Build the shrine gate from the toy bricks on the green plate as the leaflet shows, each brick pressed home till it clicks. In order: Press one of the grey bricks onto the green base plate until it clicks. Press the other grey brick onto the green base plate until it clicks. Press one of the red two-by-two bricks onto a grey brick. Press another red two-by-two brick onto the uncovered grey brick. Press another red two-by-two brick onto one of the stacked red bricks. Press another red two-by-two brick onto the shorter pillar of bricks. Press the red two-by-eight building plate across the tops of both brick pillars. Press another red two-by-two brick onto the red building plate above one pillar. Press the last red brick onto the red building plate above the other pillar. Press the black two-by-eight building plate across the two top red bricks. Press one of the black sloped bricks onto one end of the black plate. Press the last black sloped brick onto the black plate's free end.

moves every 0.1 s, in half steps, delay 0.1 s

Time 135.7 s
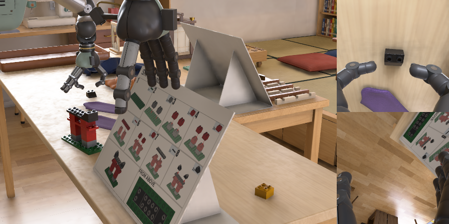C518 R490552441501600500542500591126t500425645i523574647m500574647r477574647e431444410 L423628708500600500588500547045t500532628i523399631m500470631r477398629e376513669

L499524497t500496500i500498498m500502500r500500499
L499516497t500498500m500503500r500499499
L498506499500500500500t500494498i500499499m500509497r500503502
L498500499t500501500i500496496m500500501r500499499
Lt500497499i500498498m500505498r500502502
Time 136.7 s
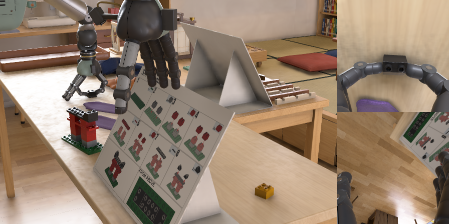C518 R490552441501600500542500591126t500425645i523574647m500574647r477574647e431444410 L423635708500600501588500547027t500525628i523402634m500481629r477400631e379517668

Lt500487495i500505503m500517492r500506505
Li500504503m500518491r500507505
Li500504503r500507505
Lm500519490r500505503
L500500500i500503502r500505503
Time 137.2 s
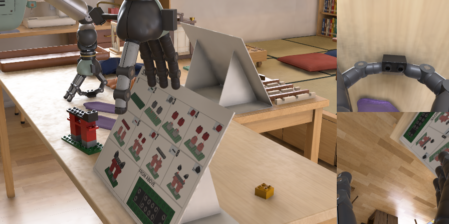C518 R490552441501600500542500591126t500425645i523574647m500574647r477574647e431444410 L423634707499600500588501547026t500524628i523408638m500480629r477408638e379517668

L499492497
L500482493r500507504
L500476481r500507504
L500470467501498498500i500502501r500506503
L502468442500496500500r500505502
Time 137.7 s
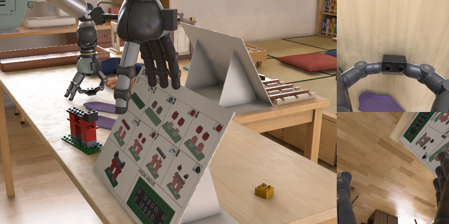C518 R490552441500600500542500591126t500425645i523574647m500574647r477574647e431444410 L423632706500600501588500547026t500524628i523411640m500480629r477415642e376515669

L504468419500494500500
L506470399i500503502r500504502
L506472387498496499500
L506472380498494499500e484488502
L507472378497494501500
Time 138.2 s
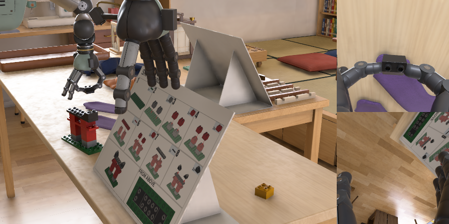C518 R490552441501600500542500591126t500425645i523574647m500574647r477574647e431444410 L425624683500600501586499550026t500524628i523414642m500480629r477421645e365510670

L507472378499494502500t500489495i500499499
L507474378500494500500
L506474380498496499500
L505472382497496501500i500502501
L506472383499494502500
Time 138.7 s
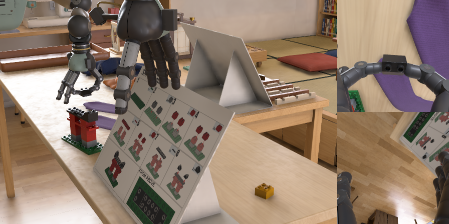C518 R490552441500600500542500591126t500425645i523574647m500574647r477574647e431444410 L428616650500600501583499555026t500524628i523414642m500480629r477422645e366510670

L507472378499494502500e567512496
L507474378499494502500i500503501e584508492
L507474378499494502500e610492485
L505476392499494502500e617474480
L505480408i500503501e614462474
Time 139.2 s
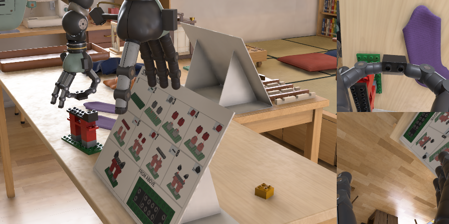C518 R490552441500600500542500591126t500425645i523574647m500574647r477574647e431444410 L430609617500600501580500559026t500524628i523418644m500480629r477422645e387512668

L500488429500496500500e590472475
L499494454500494500500e556490479
L498500470e533500486
L497502482497498501500
L498504492
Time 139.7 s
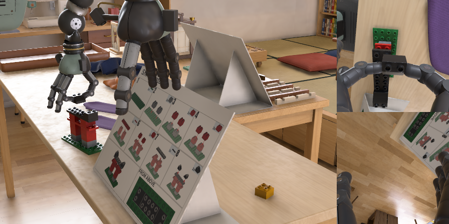C518 R490553440500600500542500591126t500425645i523574647m500574647r477574647e431444410 L432606600500600501578499563026t500524628i523421644m500480629r477422645e408507662

L498504496
hold
hold
hold
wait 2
L498500503
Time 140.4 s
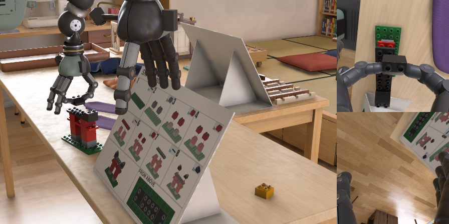C518 R490553441500600500542500591126t500425645i523574647m500574647r477574647e431444410 L432607598500600500578500563026t500524628i523421644m500480629r477422645e409508661

hold
hold
hold
L492502497
L487504494502500501500
L485506490
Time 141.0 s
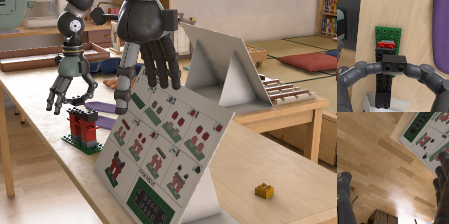C518 R490553441500600500542500591126t500425645i523574647m500574647r477574647e431444410 L431608598499600500577500563026t500524628i523421644m500480629r477422645e408508661

L485506490
L488506492500502500500
L492506495
L494506498
L497504501
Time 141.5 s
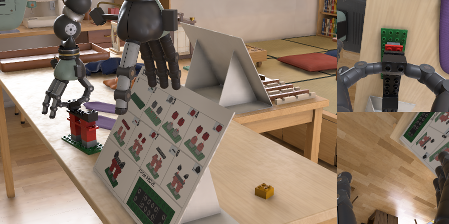C518 R490553441500600500542500591126t500425645i523574647m500574647r477574647e431444410 L428610596499600501578500562026t500524628i523421644m500480629r477422645e410510660

L499502502
L497504501
L497508501
L497512501502500501500
L497514501503500502500
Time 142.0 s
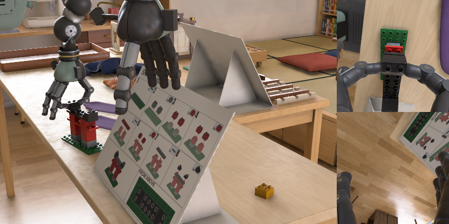C518 R490552441500600500542500591126t500425645i523574647m500574647r477574647e431444410 L429611596499600501578500562026t500524628i523421644m500480629r477422645e410511660

L497516501503500502500
hold
L497512501
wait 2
L497504501t500491497i500501501m500514495
L497498501t500497499i500501500m500505499
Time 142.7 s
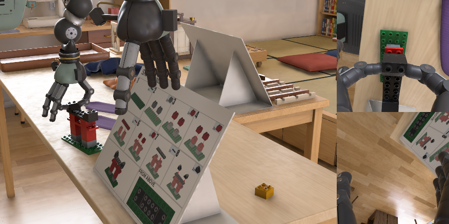C518 R490553441500600500542500591126t500425645i523574647m500574647r477574647e431444410 L428612596498600503578500562026t500524627i523421644m500480628r477422645e412512659

L497498501502500501500t500501500i500500499m500501500
L497498501i500499500m500500499
Lt500501500i500499500m500500499e508490498
L497498501t500501500m500499500
Lt500503500m500497500
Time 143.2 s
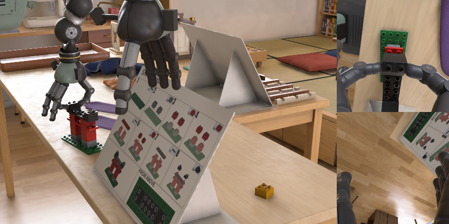C518 R490552441500600500542500591126t500425645i523574647m500574647r477574647e431444410 L428611596497600504578500562029t500526628i523421644m500479629r477422645e413511658

Lt500508501i500492496m500492500r500492496
Lt500508501i500486492m500491501r500486492e503496499
Lt500504501i500484491m500494502r500486492
Li500487491r500487491
L497496501t500503503i500489492m500496503r500488491
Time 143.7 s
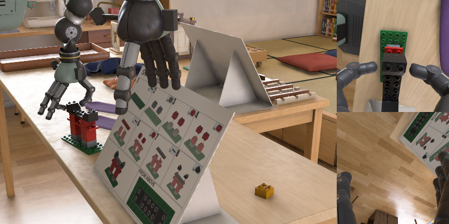C518 R490552441500600500542500591126t500425645i523574647m500574647r477574647e431444410 L428611596497600504578500562045t500533628i523407637m500470630r477409638e414510658

L499486502t500506507i500493494m500493507r500490492
L500474504t500506508i500495496m500493508
L501466510e503458507
L501462513e506444506
L502462516e497452508
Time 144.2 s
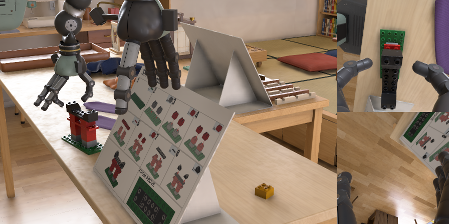C518 R490552441500600500542500591126t500425645i523574647m500574647r477574647e431444410 L429605598498600504578500563059t500539636i523398629m500462639r477398630e414505659

L504462517e488462511
L504464519t500500499
L504466519
L503472518
L500478514
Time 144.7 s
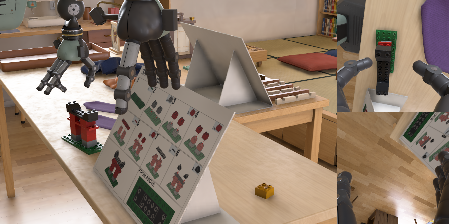C518 R490552441500600500542500591126t500425645i523574647m500574647r477574647e431444410 L431595602498600503578500563059t500539637i523398629m500462639r477398629e411494662

L500488507
Lt500501500
hold
hold
hold
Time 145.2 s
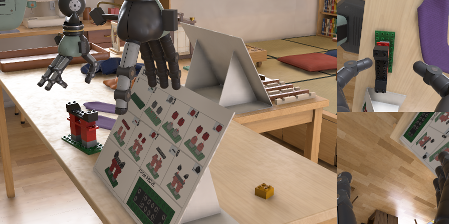C518 R490553441500600500542500591126t500425645i523574647m500574647r477574647e431444410 L431593604497600503578500563059t500539637i523398629m500462639r477398629e409492663

hold
hold
hold
hold
hold
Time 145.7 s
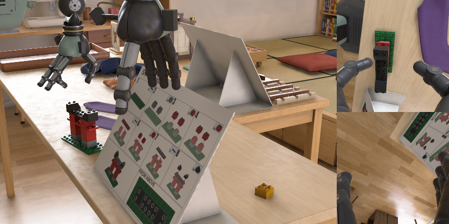C518 R490553441500600500542500591126t500425645i523574647m500574647r477574647e431444410 L431593604497600503578500563060t500540637i523398629m500462639r477398629e409492663

done
